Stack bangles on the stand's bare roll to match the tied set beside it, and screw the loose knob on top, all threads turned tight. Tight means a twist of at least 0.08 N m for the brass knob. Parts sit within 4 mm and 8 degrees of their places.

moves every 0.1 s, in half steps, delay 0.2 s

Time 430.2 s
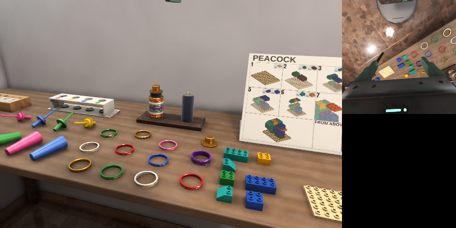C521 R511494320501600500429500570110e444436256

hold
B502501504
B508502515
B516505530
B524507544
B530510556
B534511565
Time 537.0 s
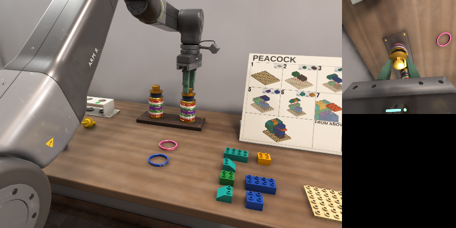C521 R517555453500600500472500404036e474473375

R500498498500390500500
R500498498500390500500
R500498498502396500500
R498498498502434500500
R498498498500476500500
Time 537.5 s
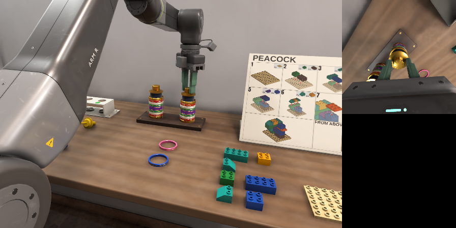C521 R517555453500600500567500426036e474473375

hold
R500500500500500500482
hold
hold
hold
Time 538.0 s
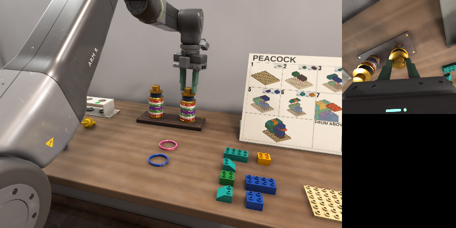C521 R517555453500600500580500441035e474473375

R498498498500508500500
R498498498500546500500
R498498498500588500500
R498498498500606500500
R498498498500610500500
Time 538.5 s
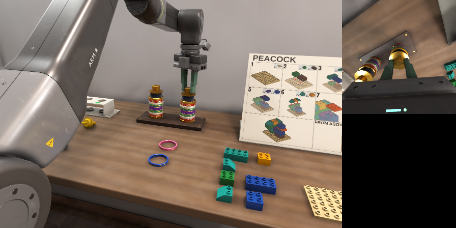C521 R517555453500600500565500424027e474473375

R498498498498612500500
R498498498498612500500
R498498498500610500500
R498498498498610500500
R498498498498610500500
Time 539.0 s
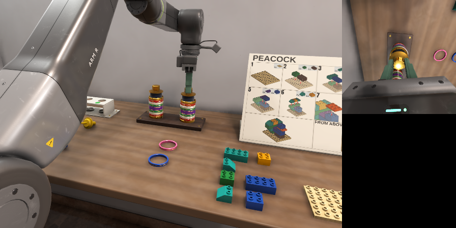C521 R517555453500600500468500405027e474473375

R498498498500612500500
R498498498500612500500
R498498498500610500500
R498498498500610500500
R498498498498612500500
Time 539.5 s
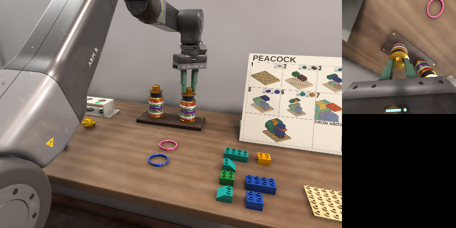C521 R517555453500600500403500478027e474473375

R498498498498612500500
R498498498500610500500
R498498498500610500500
R498498498500612500500
R498498498500612500500
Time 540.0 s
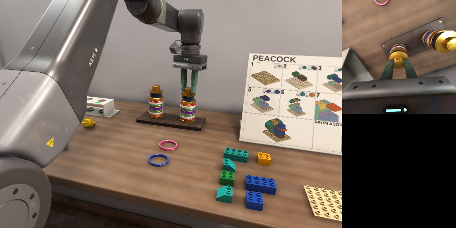C521 R517555453500600500430500572027e474473375

R498498498500610500500
R498498498500610500500
R498498498498612500500
R498498498498612500500
R498498498500610500500
